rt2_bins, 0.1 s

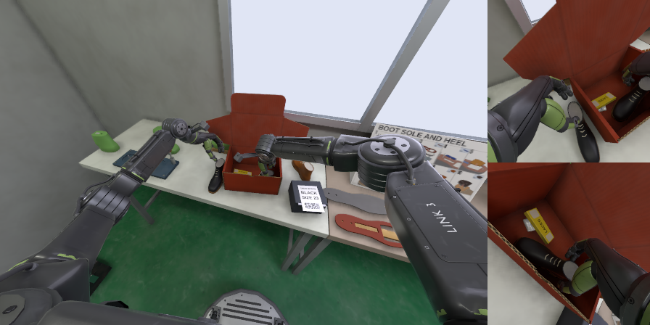R 584 -18 66, -15 -24 -96, 96 20 -20, 52, tips 15 13 124, 24 80 125, 6 80 125, -10 39 63, -21 39 58. L 622 200 127, -11 -40 -91, -99 16 5, 46, tips 15 -16 124, 24 -77 125, 6 -77 126, -10 -40 66, -22 -39 60. Base. Camera 106 13 608, 70 10 -70, 14 -99 0

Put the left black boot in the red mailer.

0 127 127 138 128 128 128 119 128 128 128 128 128 128 128 128 128 128 128 130 128 128 128 128 128 128 128 128 128 132 128 128 128 128 128 128 128 128 128 128 128 128 128 128 128 128 128 128
